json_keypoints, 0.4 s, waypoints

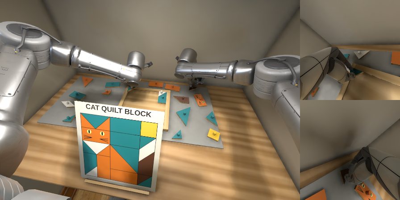R 796 -164 48, 0 0 -100, 50 -87 -1, 9, tips 16 32 134, 16 69 136, 7 47 80, -11 43 71. L 697 224 69, 0 0 -100, -64 -77 0, 2, tips 16 -37 134, 18 -60 136, 7 -49 67, -11 -46 60. Base. Camera 137 13 542, 69 11 -71, 16 -99 0
{"right": {"points": [796.9, -164.5, 168.0, 789.1, -151.4, 48.1, 803.7, -176.9, 48.0], "thumb": [15.6, 32.5, 134.1], "index": [16.5, 69.2, 135.6], "middle": [6.9, 47.0, 79.8], "ring": [-10.8, 43.4, 71.0]}, "left": {"points": [696.4, 223.9, 189.1, 690.0, 215.8, 69.1, 703.7, 232.4, 69.1], "thumb": [16.3, -36.8, 134.3], "index": [18.1, -60.4, 135.9], "middle": [7.3, -48.6, 67.4], "ring": [-10.7, -46.2, 60.1]}, "base": [0.0, 0.0, 0.000]}

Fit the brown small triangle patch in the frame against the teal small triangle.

{"right": {"points": [797.0, -164.2, 156.2, 792.1, -155.3, 36.3, 802.0, -172.6, 36.2], "thumb": [15.9, 38.1, 134.1], "index": [17.2, 59.1, 135.7], "middle": [6.8, 47.1, 80.0], "ring": [-10.8, 44.0, 70.8]}, "left": {"points": [696.4, 224.3, 173.2, 690.8, 216.6, 53.1, 703.5, 232.1, 53.2], "thumb": [16.7, -45.8, 131.6], "index": [18.7, -52.5, 132.4], "middle": [7.3, -48.6, 67.3], "ring": [-10.6, -46.0, 60.3]}, "base": [0.0, 0.1, 0.001]}
